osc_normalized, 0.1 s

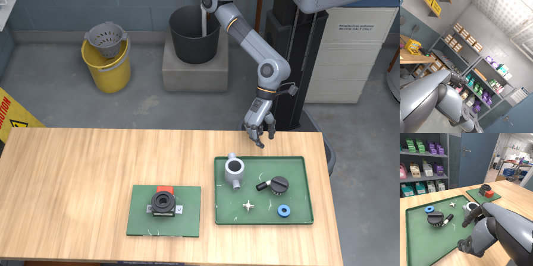R 346 -346 105, 40 18 -90, 29 -96 -7, 16, tips 17 24 123, 26 69 125, 6 44 75, -13 40 67. L 563 22 496, 25 -96 -12, -97 -25 -2, 96, tips 17 13 122, 29 -106 123, 6 -107 125, -18 -107 121. Base. Camera 1009 -779 1222, -55 18 -81, 34 94 -2

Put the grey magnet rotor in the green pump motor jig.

[0.008, -0.007, 0.016, 0.000, 0.000, 0.000, 0.64, 0.004, -0.008, -0.003, 0.000, 0.007, -0.002, 0.000, 0.000, 0.000, 0.000, 0.000, 0.000, 0.000, 0.000, 0.000, 0.000, 0.000, 0.000, -1.00, 0.000, 0.000, 0.000, 0.000, 0.000, 0.000, 0.000, 0.000, 0.000, 0.000, 0.000, 0.000, 0.000, 0.000, 0.000]
